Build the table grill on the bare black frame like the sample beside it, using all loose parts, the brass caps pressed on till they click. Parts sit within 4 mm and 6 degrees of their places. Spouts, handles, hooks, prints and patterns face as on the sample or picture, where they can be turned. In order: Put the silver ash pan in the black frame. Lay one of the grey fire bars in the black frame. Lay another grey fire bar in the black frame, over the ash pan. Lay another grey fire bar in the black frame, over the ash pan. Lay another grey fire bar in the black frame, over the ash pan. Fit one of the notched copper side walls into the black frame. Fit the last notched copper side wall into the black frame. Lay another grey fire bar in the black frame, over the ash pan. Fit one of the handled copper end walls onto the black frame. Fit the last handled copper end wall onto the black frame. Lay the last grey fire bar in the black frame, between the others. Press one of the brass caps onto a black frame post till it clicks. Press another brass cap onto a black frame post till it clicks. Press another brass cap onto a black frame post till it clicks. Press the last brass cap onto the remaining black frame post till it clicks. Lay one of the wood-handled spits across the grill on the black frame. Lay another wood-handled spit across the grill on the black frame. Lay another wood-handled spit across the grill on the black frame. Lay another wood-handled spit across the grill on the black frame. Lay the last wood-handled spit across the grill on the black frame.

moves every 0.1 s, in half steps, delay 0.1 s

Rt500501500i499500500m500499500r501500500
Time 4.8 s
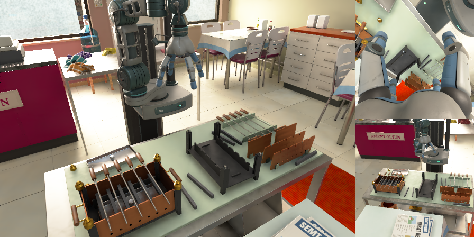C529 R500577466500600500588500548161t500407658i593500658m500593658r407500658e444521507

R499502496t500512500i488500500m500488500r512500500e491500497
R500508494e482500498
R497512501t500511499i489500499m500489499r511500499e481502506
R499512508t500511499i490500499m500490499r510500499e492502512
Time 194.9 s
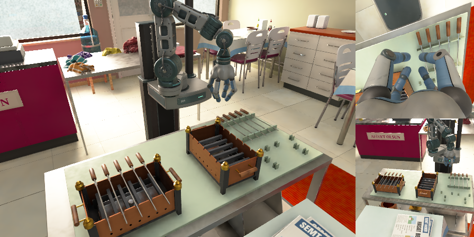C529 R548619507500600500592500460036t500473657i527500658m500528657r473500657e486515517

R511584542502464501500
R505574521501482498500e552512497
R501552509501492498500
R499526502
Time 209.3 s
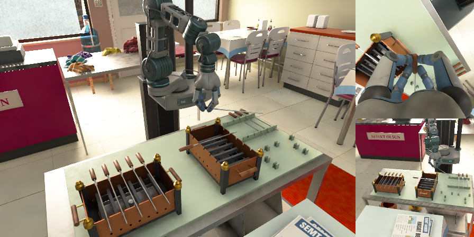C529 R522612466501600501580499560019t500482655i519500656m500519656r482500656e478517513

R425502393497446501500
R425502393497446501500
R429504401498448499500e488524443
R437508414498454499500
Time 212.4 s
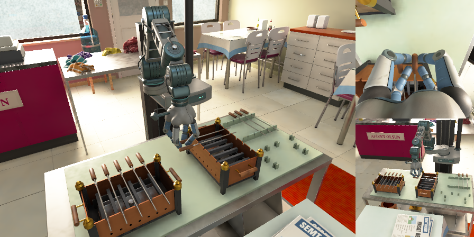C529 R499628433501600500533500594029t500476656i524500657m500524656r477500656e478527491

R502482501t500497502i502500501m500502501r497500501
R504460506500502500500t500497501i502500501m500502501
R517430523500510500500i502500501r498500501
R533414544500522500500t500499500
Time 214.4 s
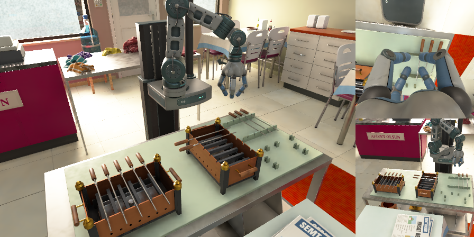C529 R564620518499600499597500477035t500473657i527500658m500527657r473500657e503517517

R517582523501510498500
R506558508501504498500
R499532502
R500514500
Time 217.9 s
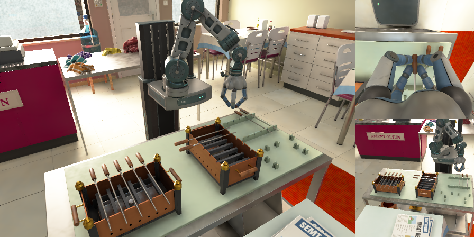C529 R565627518501600500597499477019t500481656i519500657m500519656r482500656e507517517

R456414421499468502500
R445438402499460502500
R439464390499456502500
R437482385499454502500
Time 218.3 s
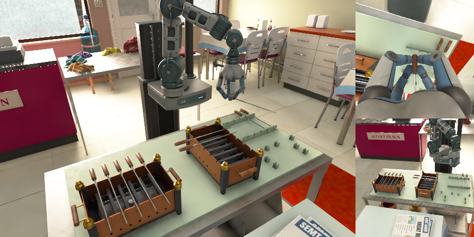C529 R554613498501600501600499505019t500481656i519500657m500519656r482500656e491516516

R435494384497452501500
R435500384498452499500
R435500384498452499500
R435502382497452501500
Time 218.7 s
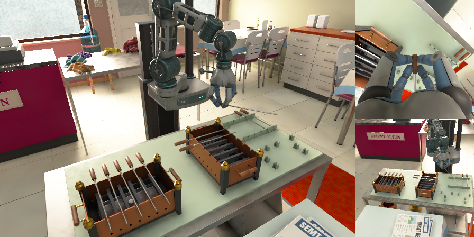C529 R540612473501600501592499539019t500481656i519500657m500519656r482500656e487517513

R435502382497454501500
R435500382498454499500
R435500384498452499500
R435502384497452501500
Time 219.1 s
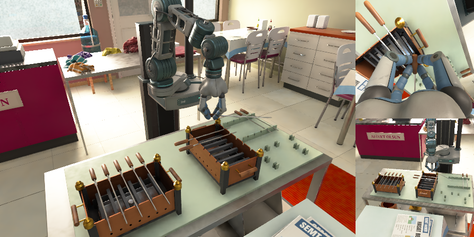C529 R526612448501600501573499569019t500481656i519500657m500519656r482500656e488519503

R435502382497452501500
R437502383498454499500
R439504390498456499500e490540431
R447508403498460499500e488542437
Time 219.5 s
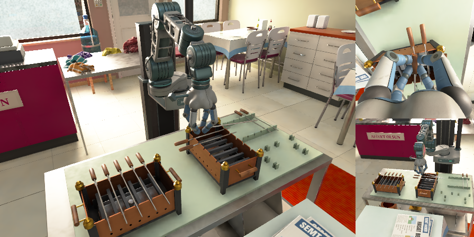C529 R513612424500600501545499589019t500481656i519500657m500519656r482500656e487526488

R464520434498472499500
R483530464497486501500
R495524485
R499512497
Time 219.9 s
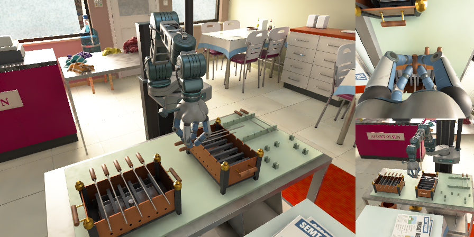C529 R507617415500600501532499595019t500481656i519500657m500519656r482500656e486531480

R500504500498500499500
hold
hold
hold
R500516500501502498500
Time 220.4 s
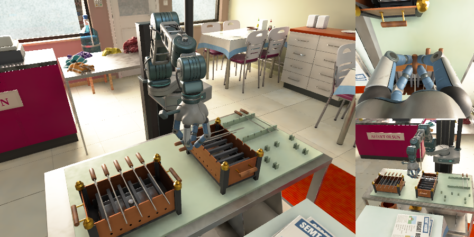C529 R507617415500600500532500595019t500481656i519500657m500519656r482500656e486531480

R498534499
R498542499
R500540500
R502532501
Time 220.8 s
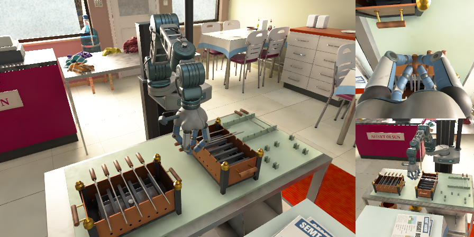C529 R507624414501600500533499594019t500481656i519500657m500519656r482500656e486534478

R500522500t500514493i474499484
R500510500
hold
R500500500
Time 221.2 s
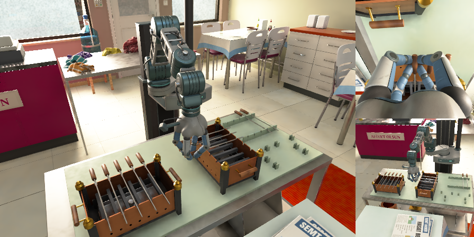C529 R507628414501600500533500594019t500481656i519500657m500519656r482500656e487534477

hold
Rt500510495i480500489m500483491r518500490
Rt500504498i493500497m500494497r506500497
Rt500499500i501500500m500501500r499500500
Rt500497500i503500500m500503500r497500500
Rt500496500i504500500m500504500r496500500
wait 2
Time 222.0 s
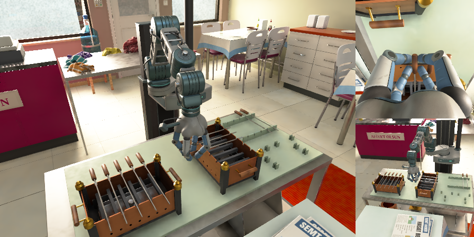C529 R507628414501600500533500594028t500477656i523500657m500524656r477500657e487534477

Ri502500500r498500500
R500498500t500498501i502500500m500501501r498500501
R502484501i502500500m500502501r497500501
R502462505500502500500t500498501i502500500
R512434521500508500500
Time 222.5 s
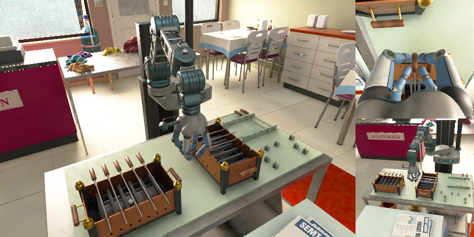C529 R507624415501600500534500594032t500475657i526500657m500525657r474500657e486533479

R524418540500516500500t500498500i502500500m500502500r498500500
R542430568500526500500
R557454592502536501500t500499500r499500500
R565478605502540501500
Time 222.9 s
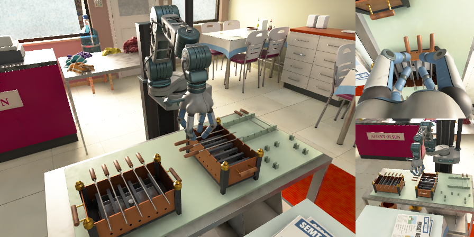C529 R516610428501600499551500586035t500473657i528500657m500527657r473500657e487524492

R568494609502542501500
R567500610502544501500
R567502610502544501500
R567500610502542501500
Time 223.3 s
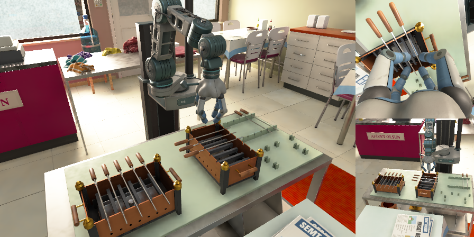C529 R530609452500600499575501566036t500473657i528500657m500527657r473500657e488518505

R570500609503542499500
R569502611503544499500
R567502610502544501500
R568500609502542501500
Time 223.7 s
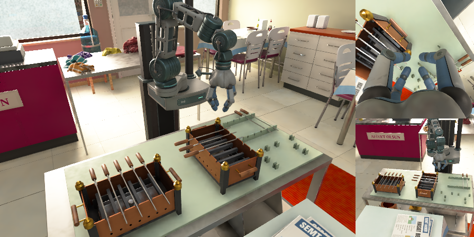C529 R544609475500600499592500539036t500473657i528500657m500527657r473500657e489516513

R570500609503542499500
R569502611503542499500
R569502611502542501500
R569504611502542501500
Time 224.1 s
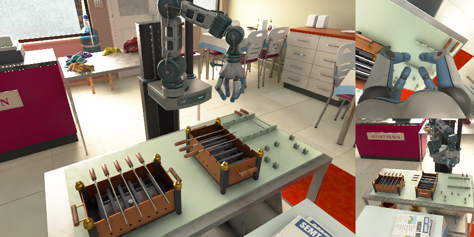C529 R559609499500600499600500508036t500473657i528500657m500527657r473500657e495516516

R566510608503542499500
R562532602503540499500
R555556591503536499500e578508508
R543580566501526498500e579512511
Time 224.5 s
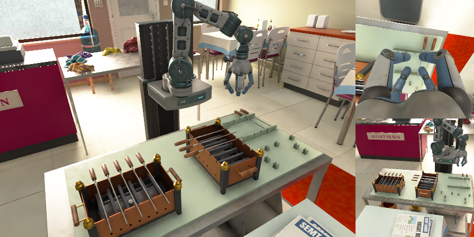C529 R572616520500600500598500479036t500473657i528500657m500527657r473500657e509517518

R524590540501516498500e573520511
R512576519e556518509
R502554505503502499500
R500530500
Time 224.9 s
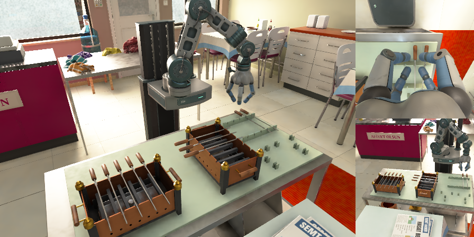C529 R576632526500600500596500472036t500473657i528500657m500527657r473500657e521520520

R501514498
hold
hold
hold
hold
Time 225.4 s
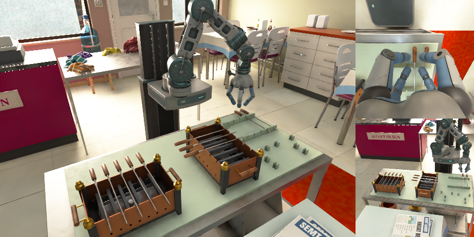C529 R576634526500600500596500472036t500473657i528500657m500527657r473500657e522520520

R500520500
R500540500
R500554500
R500554500
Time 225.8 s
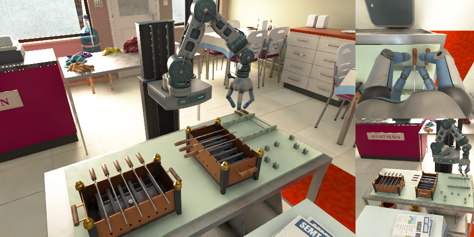C529 R576641526500600500596500472036t500473657i528500657m500527657r473500657e527522520

R498544499
R500530500
R500514500
R500504500
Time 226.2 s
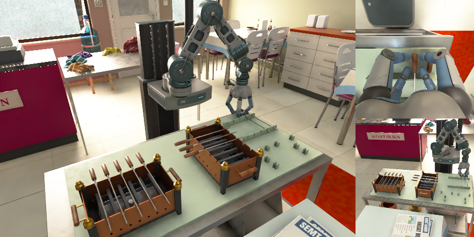C529 R576648526500600500596500472036t500473657i528500657m500527657r473500657e533525521

hold
Rt500504500i496500500m500496500r505500500
hold
Rt500504500i496500500r505500500
Rt500504500i495500500m500496500r505500500
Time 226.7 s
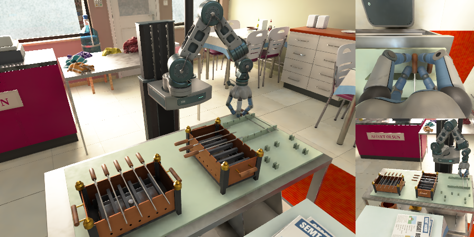C529 R576648526500600500596500472028t500477657i524500657m500524657r477500658e533525521

Rt500504500m500496500r505500500
Rt500504500i495500500m500496500r505500500
Rt500503499i495500498m500496498r505500497
Rt500509495i485500492m500486493r515500492
Rt500515492i476500486m500476487r524500486
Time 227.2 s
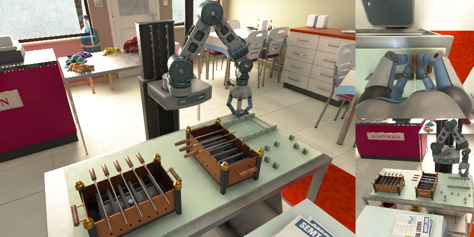C529 R576648526500600500596500472022t500481657i521500657m500521657r481500657e533525521

Rt500515491i475500485m500475485r526500485
Rm500476486r525500485
hold
Rm500477487
Rt500513493
hold
R500498500
R500482500
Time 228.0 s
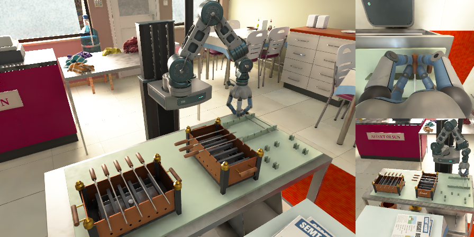C529 R576648526500600500596500472019t500482655i519500656m500519656r482500657e532525521

R498460499
R496426494500498500500
R491396484500494500500
R481386464500488500500
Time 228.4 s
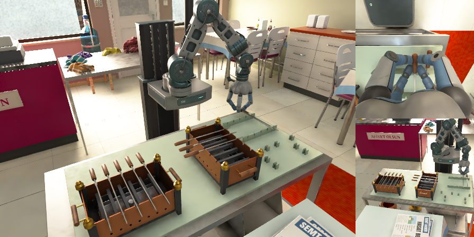C529 R575636525500600500596500473019t500482655i519500656m500519656r482500657e521520519

R471392443499480502500
R458414420499472502500
R448436401499464502500
R439462390499460502500
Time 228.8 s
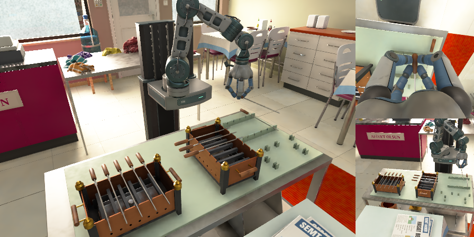C529 R568615512501600500599500490019t500482655i519500656m500519656r482500657e502516516

R438482385499458502500
R439496383497458501500
R438500381498458499500
R436500380498458499500
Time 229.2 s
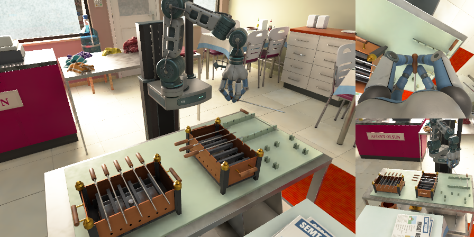C529 R555612487500600500598500521019t500482655i519500656m500519656r482500657e494516513

R438500381497458501500
R439500383497456501500
R437502383500456500500
R435502382500458500500
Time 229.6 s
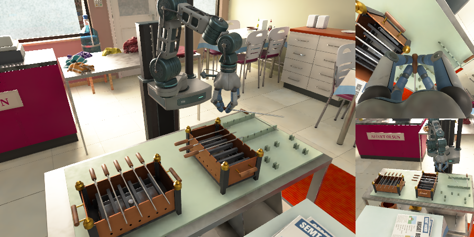C529 R542611462500600501586500551019t500482655i519500656m500519656r482500657e493518505

R438500381497458501500
R440500381497458501500
R439500383498458499500e491532435
R438502381498458499500
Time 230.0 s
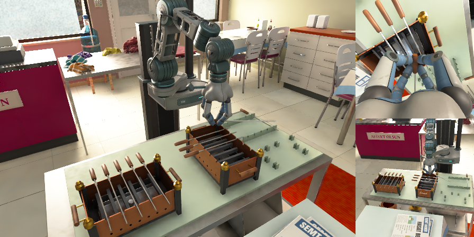C529 R528611437499600501566499575019t500482655i519500656m500519656r482500657e493524492

R437502383498458499500
R443504389498460499500
R450508402498464499500
R466520433497476501500
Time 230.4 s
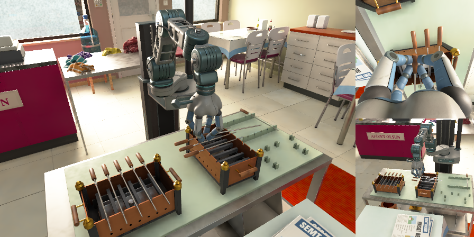C529 R515612413500600501541499591019t500482655i519500656m500519656r482500657e491533477

R485530465497488501500
R498524489
R499510496
R500502500498500499500
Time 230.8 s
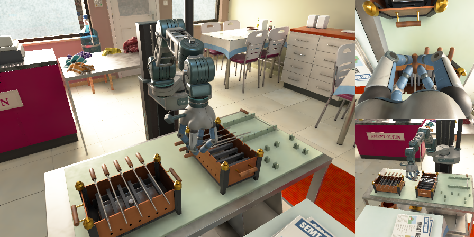C529 R512617406499600501533500595019t500482655i519500656m500519656r482500657e492537473

Rt500512494m500476486
R502500501
hold
hold
hold
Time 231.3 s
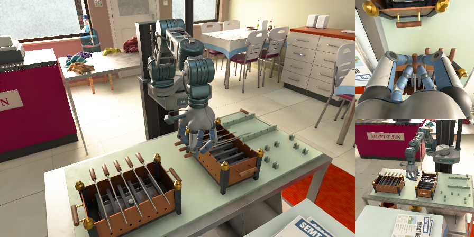C529 R512617406499600500532500595019t500482655i519500656m500519656r482500657e492536473

R502518501500502500500
R502534501
R500542500501502498500
R501538498
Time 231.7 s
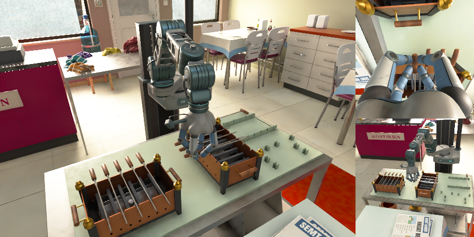C529 R512623406500600500534500594019t500482655i519500656m500519656r482500657e492538472

R498532499
R500522500
R500512500
hold
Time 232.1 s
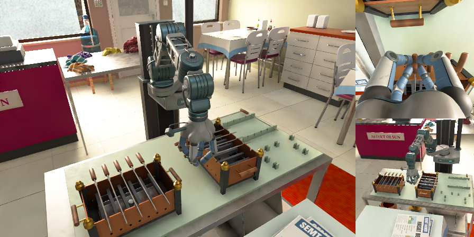C529 R512628406500600500534500594019t500482656i519500656m500519656r482500657e492540471

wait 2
Rt500506498i488500494m500487494r513500494
Rt500499500i500500501m500500499r501500500
Rt500498500i502500500m500502500r498500500
Rt500496500i504500500m500504500r496500500
